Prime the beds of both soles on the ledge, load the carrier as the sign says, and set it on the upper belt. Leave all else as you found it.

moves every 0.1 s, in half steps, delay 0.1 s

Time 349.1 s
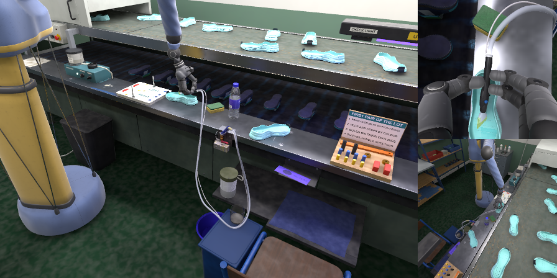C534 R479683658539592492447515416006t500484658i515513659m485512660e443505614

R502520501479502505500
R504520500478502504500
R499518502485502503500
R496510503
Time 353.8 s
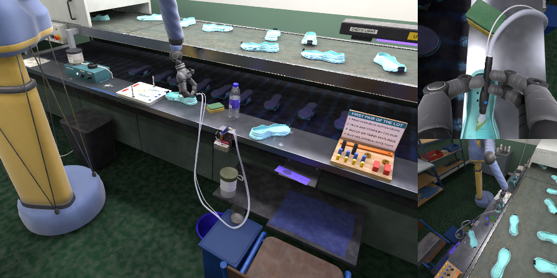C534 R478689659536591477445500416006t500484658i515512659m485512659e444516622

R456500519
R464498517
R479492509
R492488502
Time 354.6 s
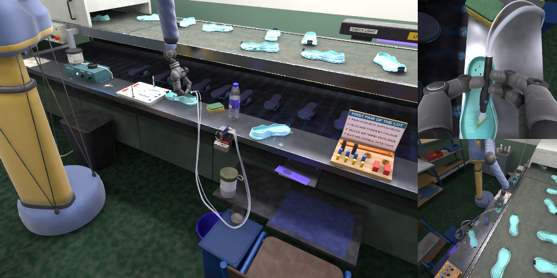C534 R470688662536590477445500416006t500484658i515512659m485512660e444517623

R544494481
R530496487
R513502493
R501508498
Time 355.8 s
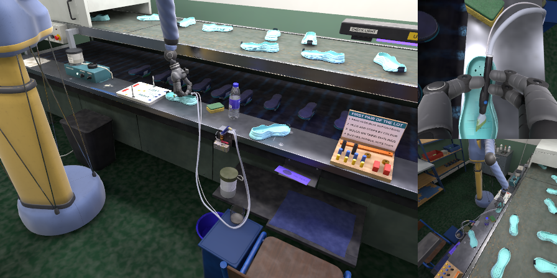C534 R469689663536591477445500416006t500484658i515512659m485512659e444519623

hold
hold
hold
R504488497497500496500
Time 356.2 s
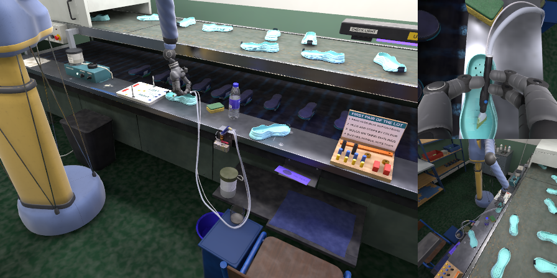C534 R468688663536590477445500416006t500484658i515512659m485512660e444518623

R514480496496500491500
R532476492491498484500
R545474488486498476500
R545474488486498476500
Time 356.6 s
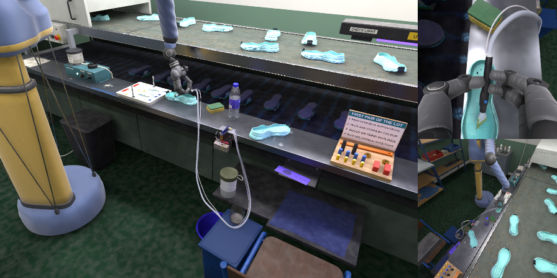C534 R472685662541587474445501416006t500484658i515512659m485512660e444519624

R537478490486498479500
R524486493490498485500
R514494496494500490500
hold
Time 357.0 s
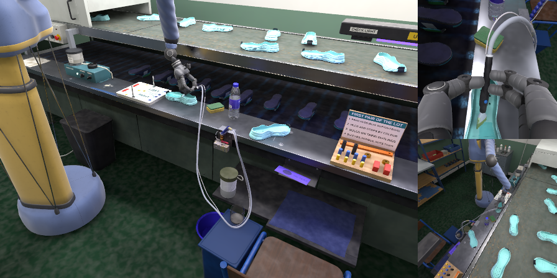C534 R481681660553578467446500416006t500484658i515512659m485512660e443523626

R499498497
hold
hold
hold
R499500502501492498500
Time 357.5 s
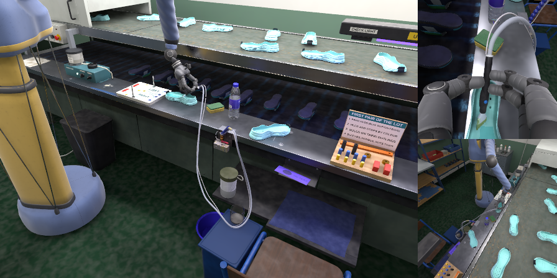C534 R482681660554577466446501416006t500484658i515512659m485512660e443524627

R500502504502488496500
R499504502502490496500
R497506501501494498500
R486506504
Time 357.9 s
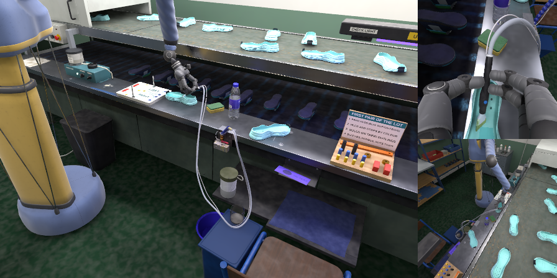C534 R482682661557577470451502413006t500484658i515513660m485512659e443524626

R476502510
R464502517
R456500522
R454500523
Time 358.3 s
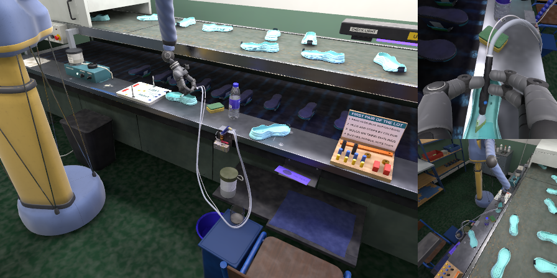C534 R479683663557577471452503413006t500484658i515513660m485511659e443525627

R454500523
R460498519
R468498512i500483488
R484496505
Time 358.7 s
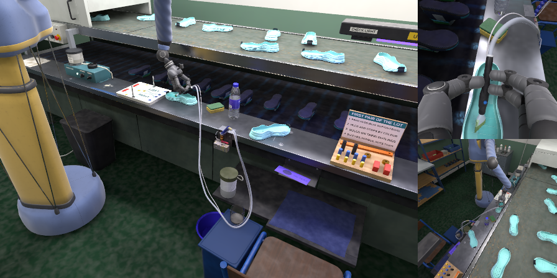C534 R470684667557577471452503412006t500484658i515513660m485511659e443529630

hold
R496492500
R498488499
R510488494
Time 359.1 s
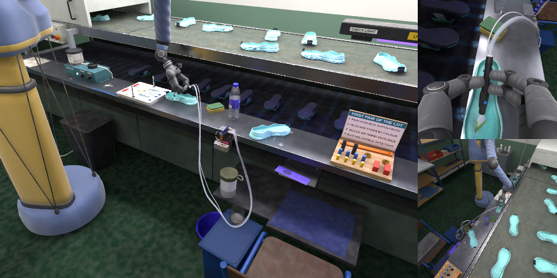C534 R468683668557577471452503413006t500484658i515512659m485511659e443530630

R525492484
R547494473
R560494464
R553494470
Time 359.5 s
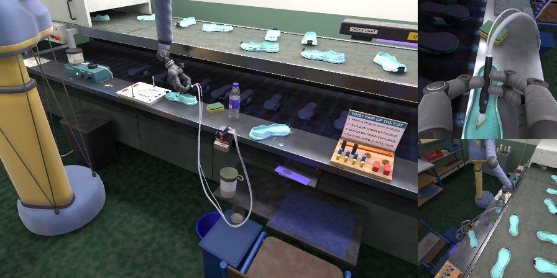C534 R474682665557577470452502413006t500484658i515512659m485512659e443527629

R535496478
R517500489
R503506495
R496506498
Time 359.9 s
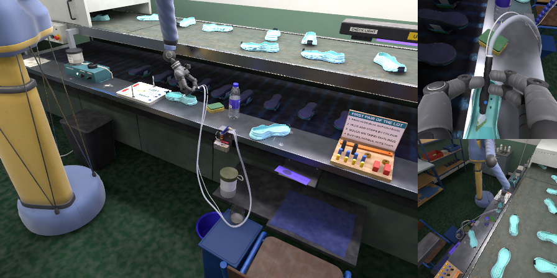C534 R482682661557577470452502413006t500484658i515512659m485512659e443523626

R496502500500500500500
hold
hold
hold
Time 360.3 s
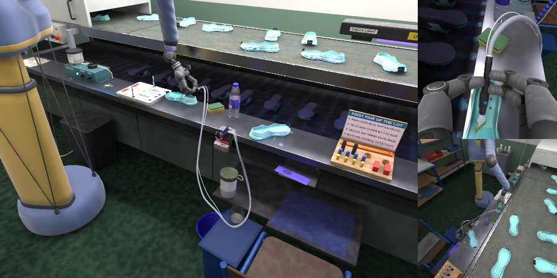C534 R482683661556577471451502413006t500483658i515512659m485511659e443524626

R488498505
R475498512499500497500
R463500518m500488495
R456500522
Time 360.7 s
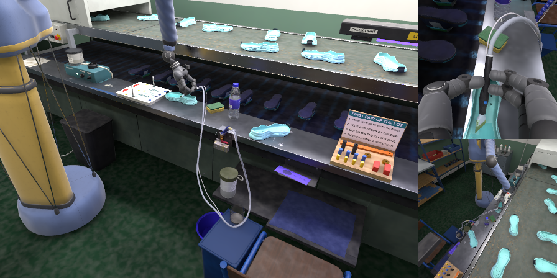C534 R479683662557577471451503413006t500483658i515512659m485511659e443524627

R454500523
R454500523
R460500519
R467498514
